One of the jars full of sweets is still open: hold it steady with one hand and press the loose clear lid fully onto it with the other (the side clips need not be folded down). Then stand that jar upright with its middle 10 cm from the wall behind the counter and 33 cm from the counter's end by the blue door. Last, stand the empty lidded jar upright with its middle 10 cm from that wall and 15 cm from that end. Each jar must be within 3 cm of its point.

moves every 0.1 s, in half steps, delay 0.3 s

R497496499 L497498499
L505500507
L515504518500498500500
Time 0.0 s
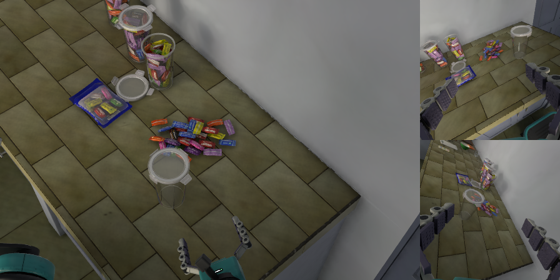C555 R506789392480530593591472529116e429719333 L367803475586541531535499406116e358718387

L532512537498496501500
L548520557499494503500
L563526575499492503500
L571528587499490504500
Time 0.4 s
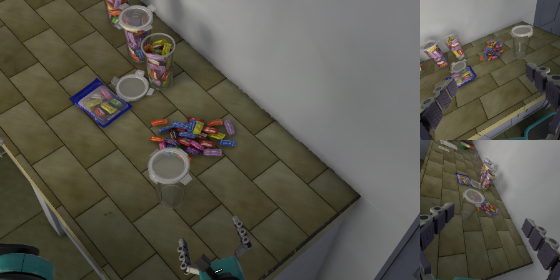C555 R506789392480530593591472529116e429719333 L369803477586541531535499406116e357717388

L577530591499490504500
L580532593499490504500
L580532593499490503500
L580532593499490503500
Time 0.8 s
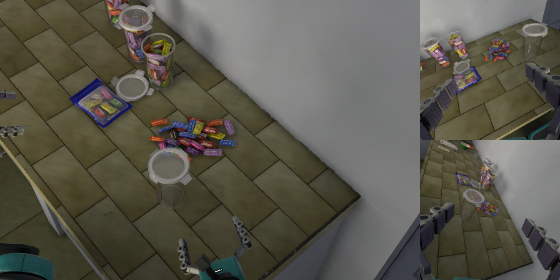C555 R506789392480530593591472529116e429719333 L380808490583543534539498408116e351716395

L580530593499488503500
L580532593499488504500
L580530593499490504500
L580532593498490505500
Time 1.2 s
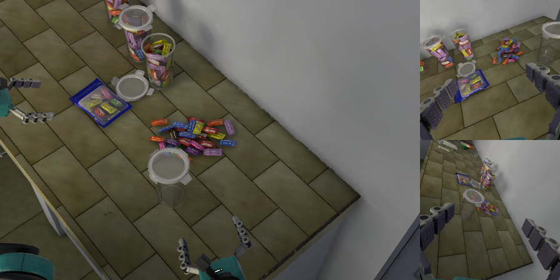C555 R506789392480530593591472529116e429719333 L394814506581545538543498410116e348717410

L582532594498490505500
L582532594499490504500
L582532594499490504500
L580530593499490504500
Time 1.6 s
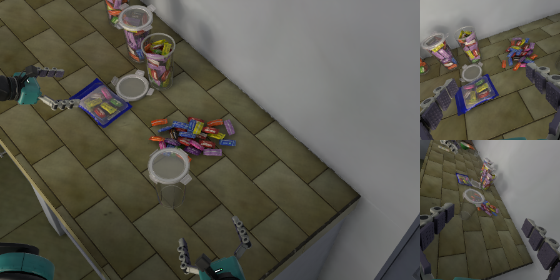C555 R506789392480530593591472529116e429719333 L408820522577548542549498413116e351720425

L580530595499490503500
L580530595499490503500
L582532594499490503500
L582532594499490504500
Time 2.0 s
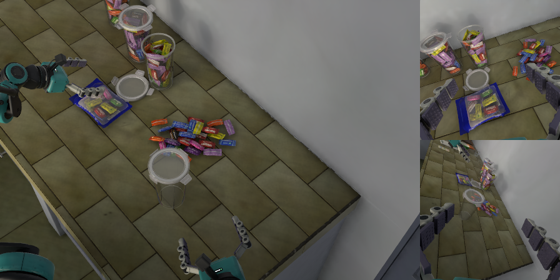C555 R506789393480530593591472529116e429719333 L422826538573550546553499415116e357725438

L578530589499490504500
L572528585499490504500
L561522572499490503500
L547516553
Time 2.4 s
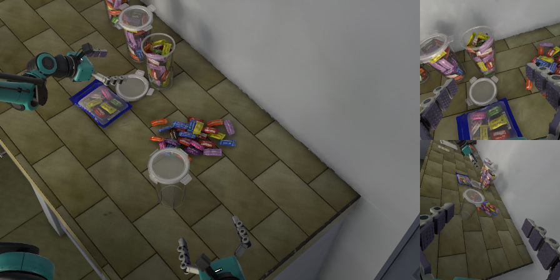C555 R506789393480530593591472529116e429719333 L436833554570552549558499418116e365733450

L527508533
L512502515501498502500
hold
hold
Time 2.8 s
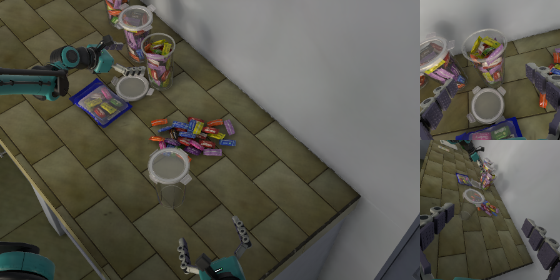C555 R506789393480530593591472529116e429719333 L447837566567554551561500421116e372741457

R499498498
hold
hold
hold
L497494499
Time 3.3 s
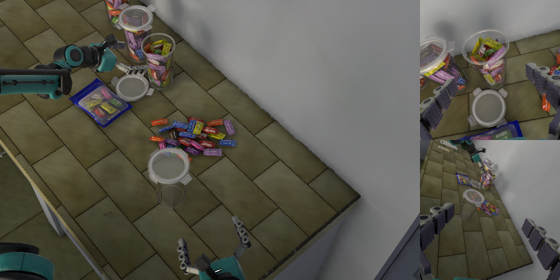C555 R506789392480530593591472529116e429719333 L448837567566554552562500421116e373743458

L497492497
hold
hold
L497496499
hold
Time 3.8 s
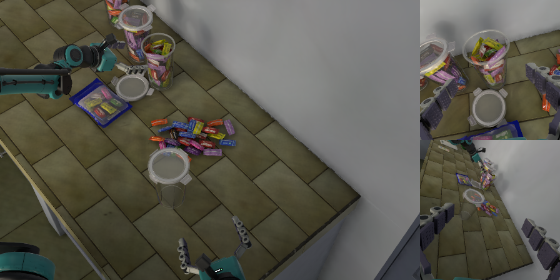C555 R506789393480530593591472529116e429719333 L448837567566554552562500421116e373742458

hold
L509506507
L521518518
L539534531
L551546543
L558552549
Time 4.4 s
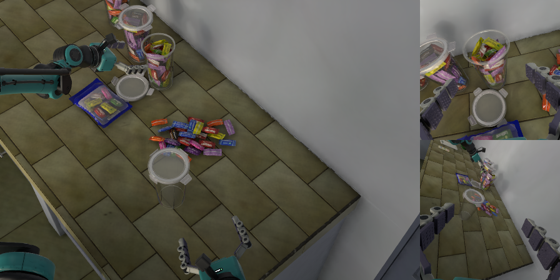C555 R506789392480530593591472529116e429719333 L448837567566554552562500421116e373743458

L560552549
L551546543
L542536534
L533526527
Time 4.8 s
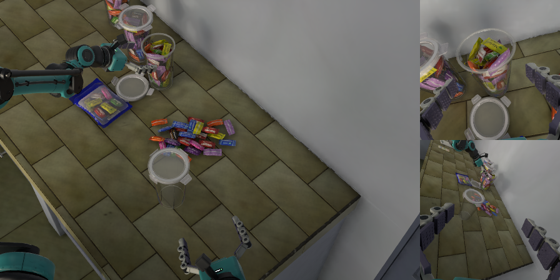C555 R506789393480530593591472529116e429719333 L456845574566554552562500421116e378752465

L526518518
hold
L506502504
hold
